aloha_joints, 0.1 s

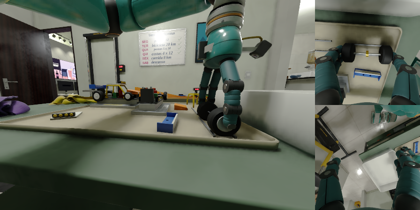R joints 37 141 39 103 -27 108 141, 291 -232 1178, 0 0 -100, 0 100 0, 126, tips 0 -75 146, 12 74 147, -12 74 147. L joints 127 59 -80 119 -76 86 -67, 418 75 893, 0 1 -100, -90 -43 -1, 107, tips 0 62 148, 12 -62 149, -12 -62 148. Torso joints 355. Base. Head 34 9. Camera 168 52 935, 82 56 -15, 56 -83 0
[2.216, 1.021, -1.396, 2.071, -1.321, 1.503, -1.168, 0.85, 0.000, 0.062, 0.148, 0.012, -0.062, 0.149, -0.012, -0.062, 0.148, 0.641, 2.468, 0.686, 1.802, -0.473, 1.885, 2.456, 1.00, 0.000, -0.075, 0.146, 0.012, 0.074, 0.147, -0.012, 0.074, 0.147, 0.355, 0.000, 0.000, 0.000, 0.599, 0.152]

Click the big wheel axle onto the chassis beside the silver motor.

[2.217, 1.022, -1.396, 2.071, -1.320, 1.504, -1.168, 0.92, 0.000, 0.066, 0.146, 0.012, -0.066, 0.147, -0.012, -0.065, 0.147, 0.641, 2.468, 0.686, 1.802, -0.473, 1.885, 2.456, 1.00, 0.000, -0.075, 0.146, 0.012, 0.074, 0.147, -0.012, 0.074, 0.147, 0.355, 0.000, 0.000, 0.000, 0.596, 0.152]
